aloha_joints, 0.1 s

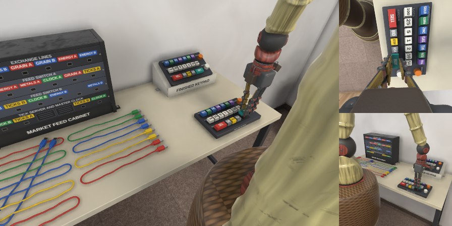R joints 28 11 43 100 2 26 -131, 443 -218 78, 0 1 -100, 98 20 0, 21. Torso joints 303. Base. Camera -57 274 570, 72 -24 -65, -29 -96 3
[0.493, 0.190, 0.750, 1.751, 0.027, 0.456, -2.287, 0.16, 0.303, 0.000, 0.000, 0.000]

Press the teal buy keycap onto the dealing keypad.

[0.503, 0.211, 0.751, 1.733, 0.008, 0.450, -2.314, 0.12, 0.303, 0.000, 0.000, 0.000]
